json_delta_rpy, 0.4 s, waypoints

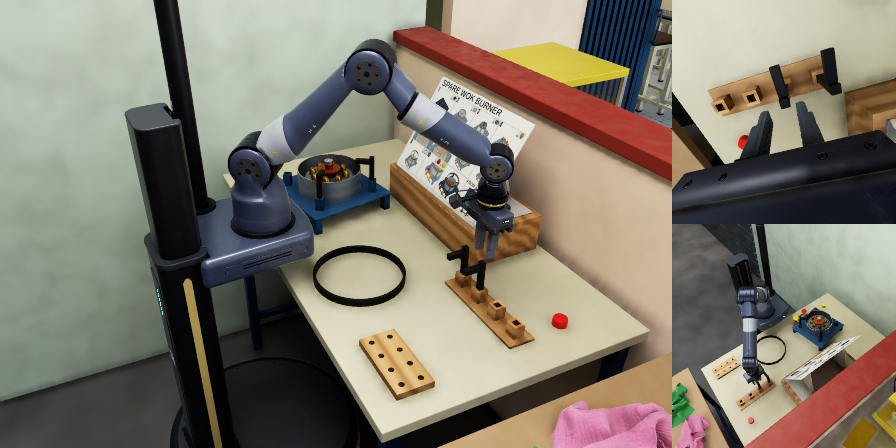R 470 -367 161, -1 1 -100, 7 100 0, 32. Base. Camera -369 -1248 965, 39 76 -53, 88 -47 -2

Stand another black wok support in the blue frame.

{"arm": {"position": {"x": 0.1, "y": 2.4, "z": -55.4}, "rotation": {"roll": -0.5, "pitch": -1.6, "yaw": -0.1}}, "base": {"forward": 0.1, "left": 0.0, "turn_left": 0.0}}
